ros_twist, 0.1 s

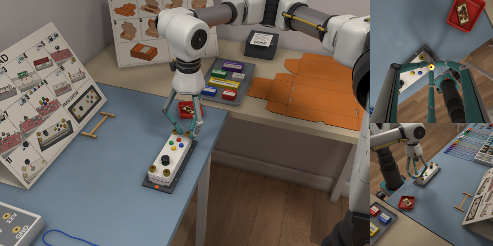R 483 -117 855, 0 0 -100, -92 -39 0, 24, tips 0 -19 199, 16 9 199, -16 9 199. Base. Camera 197 564 1470, 31 -72 -62, -92 -40 1

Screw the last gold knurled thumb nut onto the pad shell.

twist: {linear: {x: -0.001, y: 0.006, z: 0.002}, angular: {x: 0.05, y: -0.06, z: 2.16}}
gripper: {position: 0.025}
thumb: {thumb_x: 0.000, thumb_y: 0.000, thumb_z: 0.000}
index: {index_x: 0.000, index_y: 0.000, index_z: 0.000}
middle: {middle_x: 0.000, middle_y: 0.000, middle_z: 0.000}
cmd_vel: {linear: {x: 0.000, y: 0.000}, angular: {z: 0.00}}
